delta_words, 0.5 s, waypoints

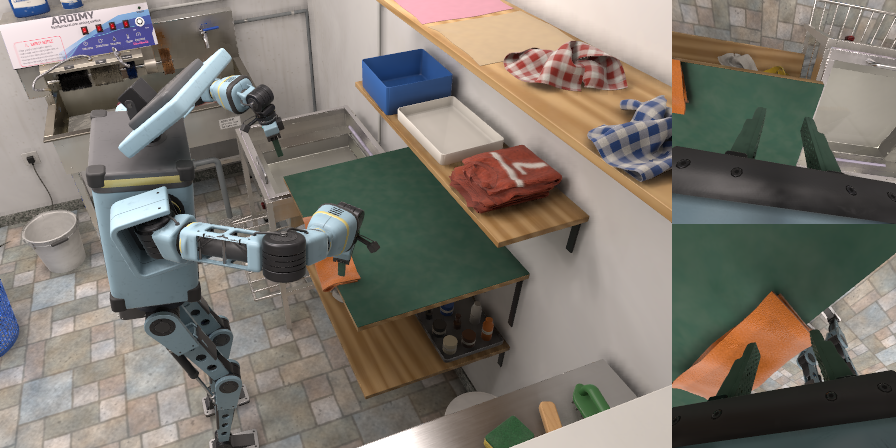R -34 1127 1183, -8 98 19, -26 16 -95, 59. L -259 1029 1676, 17 98 4, -26 0 97, 42. Base. Camera 2092, -3 64 77, 100 5 0

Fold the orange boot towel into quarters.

R left 8 down 16 away 11 tipnear 5 ccw 31 tipright 8 open 2 L left 5 away 4 ccw 2 B500500500
